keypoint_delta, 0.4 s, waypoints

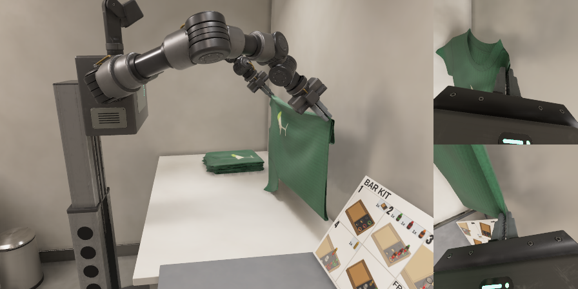R 347 185 961, 71 70 8, 69 -72 8, 4. L 277 188 1586, 71 69 8, 69 -72 7, 4. Base. Camera 1470, 0 27 96, 100 2 0

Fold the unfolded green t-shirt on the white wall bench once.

R534456504489510497497505499 L534456503491510500496503501 B500500500
